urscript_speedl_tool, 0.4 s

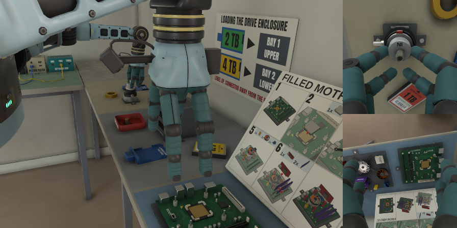R 9 175 335, 0 100 0, -25 0 97, 112, tips 19 -66 131, 19 66 131, -19 66 131, -19 -66 131. L -162 350 1221, -13 99 -5, -37 0 93, 28, tips 19 22 131, 19 -23 131, -19 -12 129, -19 12 129. Base. Camera 1248, 1 38 93, 100 -2 0

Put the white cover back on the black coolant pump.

speedl(in_tool([0.000, 0.000, 0.000, 0.00, 0.00, 0.00]), a=5) # right
rq_move(0) # right
set_thumb([0.000, 0.000, 0.000]) # right
set_index([0.000, 0.000, 0.000]) # right
set_middle([0.000, 0.000, 0.000]) # right
set_ring([0.000, 0.000, 0.000]) # right
speedl(in_tool([-0.006, 0.001, 0.003, 0.00, -0.13, 0.00]), a=5) # left
rq_move(225) # left
set_thumb([0.000, 0.000, 0.000]) # left
set_index([0.000, 0.000, 0.000]) # left
set_middle([0.000, 0.000, 0.000]) # left
set_ring([0.000, 0.000, 0.000]) # left
set_base([0.000, 0.000, 0.000])
